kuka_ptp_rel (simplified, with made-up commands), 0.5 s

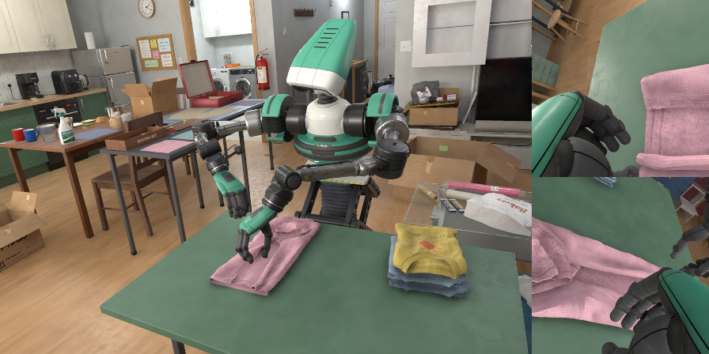R joints 89 62 -75 108 100 -61 -26, 513 -154 114, -1 1 -100, 39 92 0, 23, tips 15 28 124, 21 66 125, 4 66 125, -12 66 122, -28 68 109. L joints 93 17 -76 61 76 -58 -16, 694 13 96, 12 12 -99, -58 81 3, 23, tips 15 -28 124, 21 -66 125, 4 -66 125, -12 -67 122, -27 -68 109. Torso joints 168. Base. Camera 1428 480 628, -82 -47 -34, -47 88 -9

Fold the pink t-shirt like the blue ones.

R: PTP_REL {A1 2.81, A2 -2.54, A3 -2.41, A4 -3.32, A5 -2.55, A6 1.75, A7 6.06}
R: GRIP(22.9)
L: PTP_REL {A1 -0.33, A2 2.50, A3 0.36, A4 2.97, A5 -1.01, A6 0.25, A7 4.93}
L: GRIP(23.2)
